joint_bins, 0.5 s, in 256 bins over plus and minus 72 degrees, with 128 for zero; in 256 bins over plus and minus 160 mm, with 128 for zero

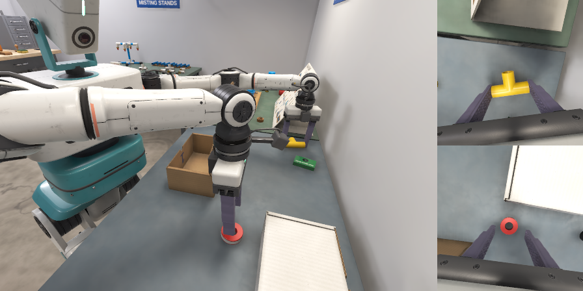R joints 112 0 -108 64 -65 82 -139, 527 30 879, 7 2 -100, 32 -95 0, 73. L joints 92 53 -84 43 -95 95 -69, 540 554 816, 0 0 -100, 85 53 0, 84. Torso joints 216. Base. Camera 663 -264 1255, -45 73 -52, 84 54 3

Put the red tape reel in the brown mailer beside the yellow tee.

124 128 126 131 125 124 129 137 132 128 128 128 127 132 127 159 128 128 128 128
